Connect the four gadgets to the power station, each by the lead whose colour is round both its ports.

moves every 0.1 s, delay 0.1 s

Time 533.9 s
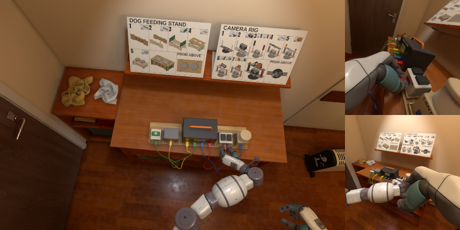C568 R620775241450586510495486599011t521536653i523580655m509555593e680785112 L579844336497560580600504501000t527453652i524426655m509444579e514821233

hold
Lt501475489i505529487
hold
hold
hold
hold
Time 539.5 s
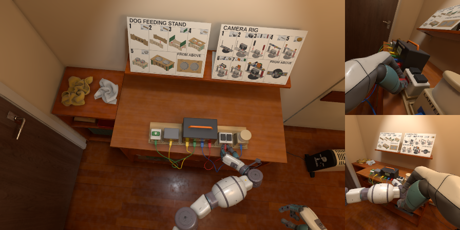C568 R620774240450586510495486599011t521536653i523580655m509555593e680785112 L579844337495557582599515495000t526453652i524426655m509444579e513819233

L499501505500499499500
hold
hold
hold
hold
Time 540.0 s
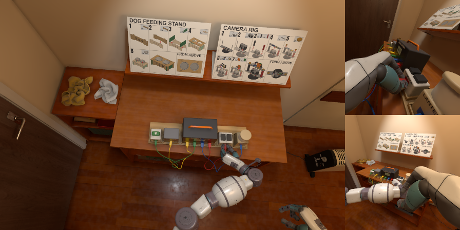C568 R620774240450586510495486599011t521536653i523580655m509555593e680785112 L579844338495558582599514496000t526453652i524426655m509444579e514819233

L498501505
hold
L499501506501499499500
L499502507
L499502508500499499500
L498502508500499499500
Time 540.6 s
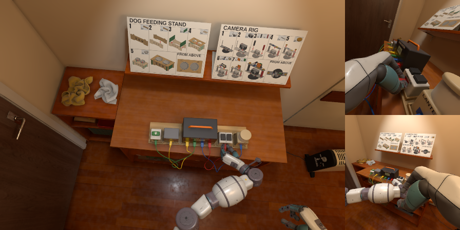C568 R620774240450586510495486599011t521536653i523580655m509555593e680785112 L579844338495557582599513497000t525453652i524426655m509444579e515819233

L498502508
L498502509500499499500t502468485
hold
hold
L499503506501501501500
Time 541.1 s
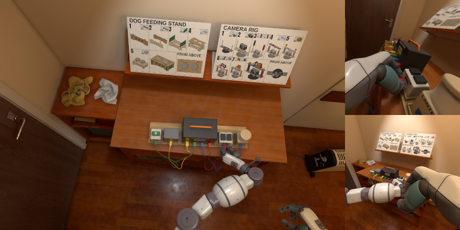C568 R620774240450586510495486599011t521536653i523580655m509555593e680785112 L579843338495558581599512498000t523453652i524426655m509444579e516818233

L499503504
hold
L499502505500501501500
hold
hold
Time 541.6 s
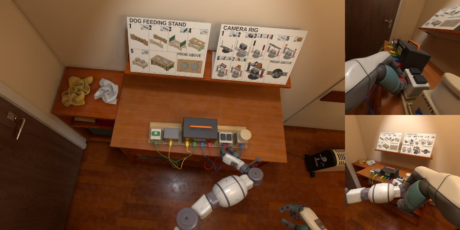C568 R620774240450586510495486599011t521536653i523580655m509555593e680785112 L579844338495557582599513497000t523453652i524426655m509444579e515819233

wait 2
R499501503 L499502504
R494501512499501500500t500504500i500496500
R486501524498503500500t500505500i500495500
R478502537498504499500t500505500i500495500 L499502504500500499500
R473504546498506499500t501505500i501495500
R470509550498506499500t500505500i500495500e484492546
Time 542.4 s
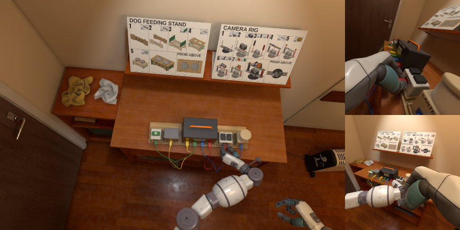C568 R614775251450586510499488599004t521541653i524575655m509555593e676783126 L579844338495557582599512497000t523453652i524426655m509444579e515819233

R469513550498506498500t500505500i500496500e482491545 L499502504500500500500e501496501
R470515550498506498500t500506498i501493498m500500499e480492544
R471514550499507499500t500501500i500499500e478493544
R471515550498507499500e476494543 L499502504500500499500
R470516550498507499500e473495544
